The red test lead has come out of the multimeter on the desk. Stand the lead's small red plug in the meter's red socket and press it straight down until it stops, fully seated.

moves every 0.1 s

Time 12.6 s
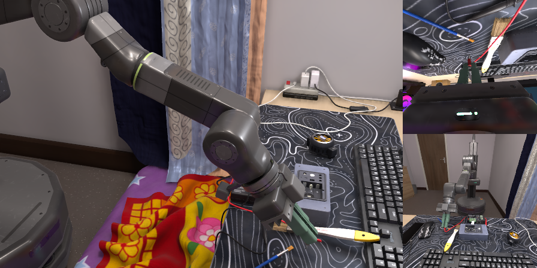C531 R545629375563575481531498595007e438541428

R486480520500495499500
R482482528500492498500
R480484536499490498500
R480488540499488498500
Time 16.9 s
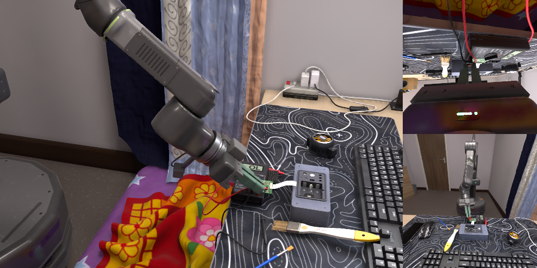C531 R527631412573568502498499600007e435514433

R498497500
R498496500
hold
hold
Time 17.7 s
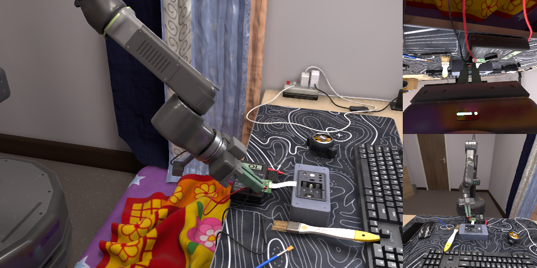C531 R527631412572569502498499600007e434513434

R499502500500500499506
R499500499500500500500
hold
hold
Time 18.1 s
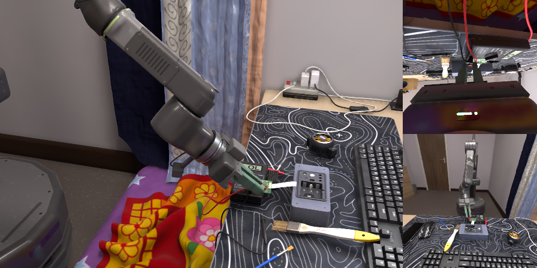C531 R527632412573569502498499600013e435514433

hold
R500498501
R499494501
R498488500
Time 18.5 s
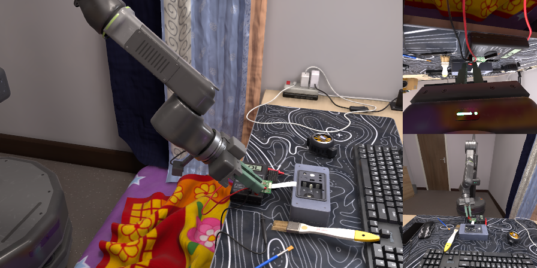C531 R527631412573569503498499600013e434513433

R496480499
R494475500500500500522
R490471500
R486470500500500500540
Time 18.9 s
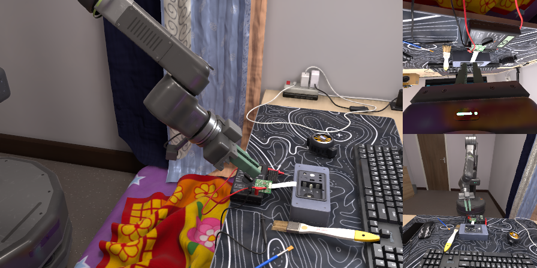C531 R523619412573569502498499600023e431504434

R484472499500500500540
R484476500500500500540
R485481500500500500532
R487484500500500500537
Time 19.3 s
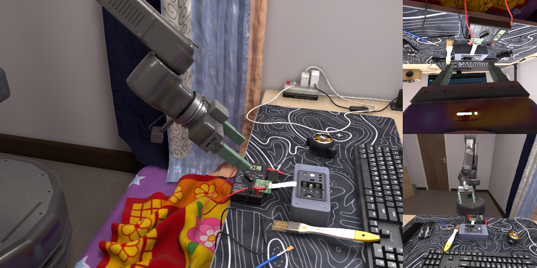C531 R517610412573569502498499600085e425493434

R490488500
R492491500
R495496500
hold
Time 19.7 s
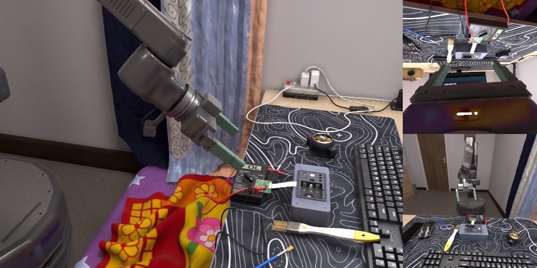C531 R514607412573569502498499600110e423489434

hold
hold
hold
hold
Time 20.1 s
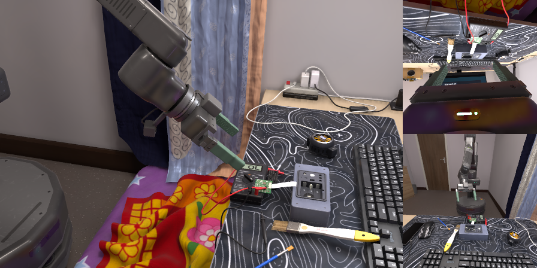C531 R514607412573569502498499600110e423489434

hold
hold
hold
hold
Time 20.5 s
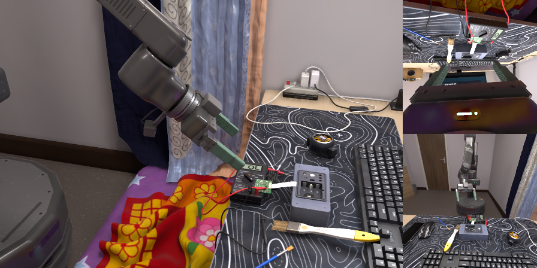C531 R514607412573569502498499600110e423489434

hold
hold
hold
hold
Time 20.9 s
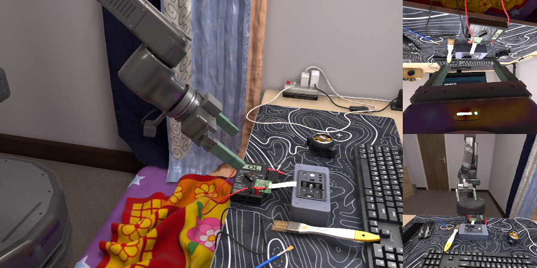C531 R514607412573569502498499600110e423489434

hold
hold
hold
hold
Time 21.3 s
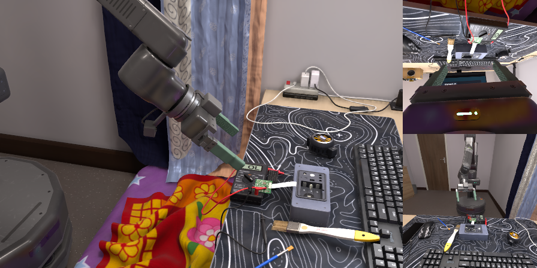C531 R514607412573569502498499600110e423489434

done
